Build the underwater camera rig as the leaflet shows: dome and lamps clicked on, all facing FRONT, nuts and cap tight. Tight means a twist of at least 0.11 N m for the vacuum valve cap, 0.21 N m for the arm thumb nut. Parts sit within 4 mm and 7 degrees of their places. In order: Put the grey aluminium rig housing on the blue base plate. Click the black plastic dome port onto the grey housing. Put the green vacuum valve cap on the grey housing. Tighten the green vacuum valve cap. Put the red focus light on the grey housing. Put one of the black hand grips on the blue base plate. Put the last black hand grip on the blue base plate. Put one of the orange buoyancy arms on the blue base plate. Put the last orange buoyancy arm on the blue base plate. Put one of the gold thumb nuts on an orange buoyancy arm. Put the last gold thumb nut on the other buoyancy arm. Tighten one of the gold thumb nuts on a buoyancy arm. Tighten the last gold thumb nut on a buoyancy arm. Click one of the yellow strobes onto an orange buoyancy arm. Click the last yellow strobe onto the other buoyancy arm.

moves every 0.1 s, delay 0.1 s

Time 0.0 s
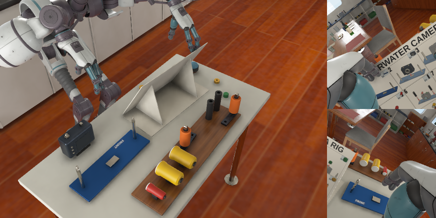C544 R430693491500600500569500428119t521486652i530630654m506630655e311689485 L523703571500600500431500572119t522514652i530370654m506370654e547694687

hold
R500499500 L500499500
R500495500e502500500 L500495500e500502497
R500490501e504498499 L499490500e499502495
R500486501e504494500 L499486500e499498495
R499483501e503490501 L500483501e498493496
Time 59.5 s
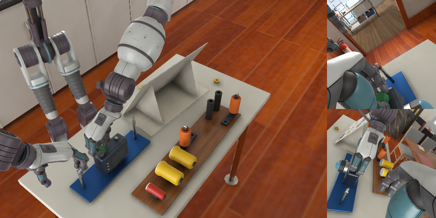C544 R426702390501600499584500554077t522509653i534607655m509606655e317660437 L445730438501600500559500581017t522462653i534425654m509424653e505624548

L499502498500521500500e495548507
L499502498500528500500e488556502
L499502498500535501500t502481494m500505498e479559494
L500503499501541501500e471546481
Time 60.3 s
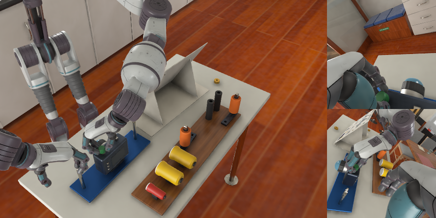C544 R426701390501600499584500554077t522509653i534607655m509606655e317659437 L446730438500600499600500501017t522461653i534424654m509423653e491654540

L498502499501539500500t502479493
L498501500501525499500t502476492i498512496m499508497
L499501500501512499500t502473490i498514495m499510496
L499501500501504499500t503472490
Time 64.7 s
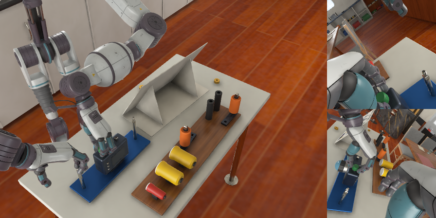C544 R426701390501600499584500554077t522509653i534607655m509606655e317660437 L445730438500600500427500568022t522464654i534423655m509421654e488678553

L501500501500536500500t503474491i498512496m499510496
L502500500500546501500t502474491m499510496e531476524
L502499500499549501500t502473490i499512496m499512495
L502499499499548502500t501473490
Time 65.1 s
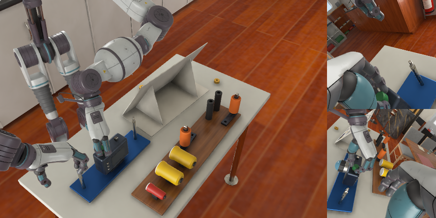C544 R426701390501600499584500554077t522509653i534607655m509606655e317660437 L445730438501600501464499593015t523460652i533425653m508423653e496672560

L502499499500544502500m500510496
L502499499500539502500t500476491i498510497e514467498
L502499499500535501500t499477492i498509497m501509497e510467492
L502499498500534501500t499479493i498508497m500508497
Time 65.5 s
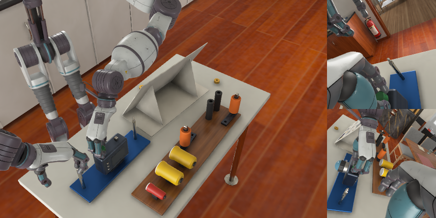C544 R426701390501600499584500554077t522509653i534607655m509606655e317660437 L445730438501600501524499597014t523460652i534426653m508424653e504661563

L501499498500533502500t499481494i499507498m500507498
L501499498500533502500t498483495i499506498m500506498
L501499498500534501500t498485495i499505498m500505498
L500500498501537500500t497486496i499505498e485502476
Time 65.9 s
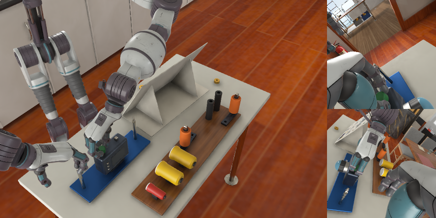C544 R426701390501600499584500554077t522509653i534607655m509606655e317660437 L445730438501600500565500576015t523460652i534426654m508423653e504655559

L500500498501539500500t497488496m500504498
L500500497501543500500t498486496m500506498e475499463
L500500498501548501500t498484495i498507498m500507498
L499499498501552500500t498482494m500508497
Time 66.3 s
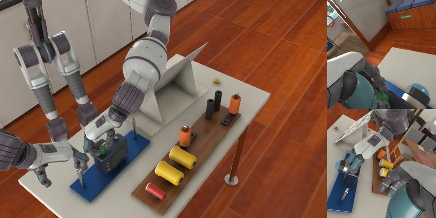C544 R426701390501600499584500554077t522509653i534607655m509606655e317660437 L446730438501600499595500532016t523460652i534425653m508423653e497656549

L498500498501553500500i498508498e456489447
L498499498501547499500m500509497
L498499498502536499500m500508497
L498499499502522499500
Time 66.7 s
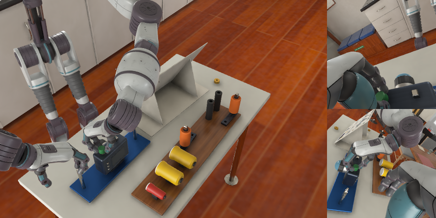C544 R426701390501600499584500554077t522509653i534607655m509606655e317659437 L446730438499600499593500463015t522460652i533425654m509423653e483653531

L498499499501510499500t498484495i499507498m500507497
Lt498485496
Lm500507498
Lt498486496i499506498
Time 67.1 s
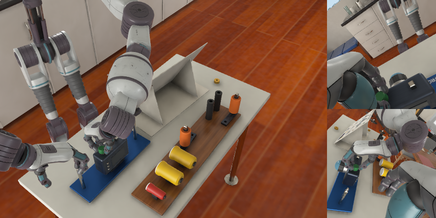C544 R426701390501600499584500554077t522509653i534607655m509606655e317659437 L446730438499600500584500446016t522460653i534426654m509423653e477652526

Lt498491498i499504499m500504499
L498500500500499500500t500498499i500501499m500501499
L498500500500498500500t500500499i500499500m500499500
L498500499500498500500t500500499
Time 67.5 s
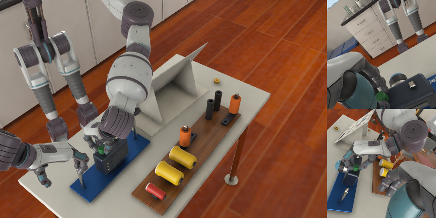C544 R426701390501600499584500554077t522509653i534607655m509606655e317659437 L446730438500600500584500446017t522461653i534425654m509423654e477652526

L498500499500495500500t499500500i500499500m500499500
L499500500500486500500t499500500i500499500m500498500
L499500500500475500500t500503500i500496500m500496500e523504521
L500500500500462500500t499505500i499492500m500494500
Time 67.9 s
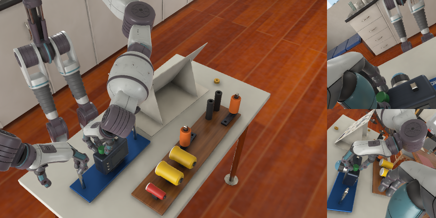C544 R426701390501600500584500554077t522509653i534607655m509606655e317659437 L445730438500600500589500454021t522464653i534423654m509421654e479653528

L501500500500452500500t500506500i499491500
L502500501499448501500t500505500i500495500e541507550
L501498501498449501500t500502500
L500498501498455501500t500499500e533490539
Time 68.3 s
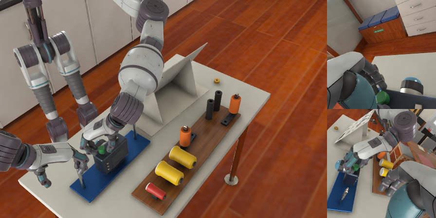C544 R426702390501600500584500554077t522509653i534607655m509606655e317660437 L446730438502600501599498513034t522469653i533415654m509415654e493656542

L499500501498460501500
L499500500498463501500e521483523
L500500501498465501500m500500501
L500499501499467501500e510502519
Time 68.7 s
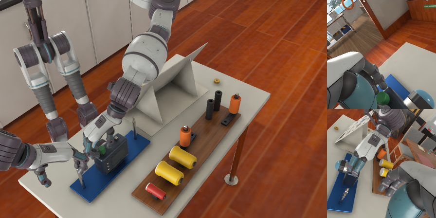C544 R426702390501600500584500554077t522509653i534607655m509606655e317660437 L445730438501600501575498566033t522469653i534415654m509415654e503651554

L499500501499468501500e502527521
L498502501499466500500e493549523
L500499499499463499500e488549519
L501500500499459499500
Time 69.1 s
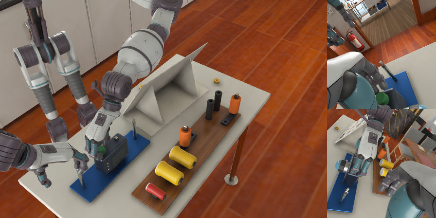C544 R426702390501600500584500554077t522509653i534607655m509606655e317660437 L445730438499600501538499593033t522469653i534415654m509415655e505658562

L501500499499455499500
L500500499499452498500
L499500499500450498500e472528482
L500500499500449498500
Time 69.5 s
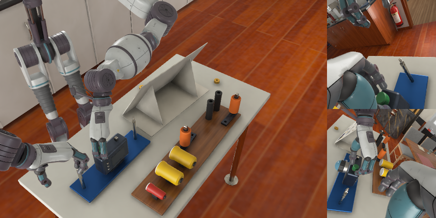C544 R426701390501600499584500554077t522509653i534607655m509606655e317660437 L445730438498600500478499598033t522469653i534415654m509415655e498673564

L500500499500457498500
L499500500501468498500e475513477
L500500500501482498500
hold
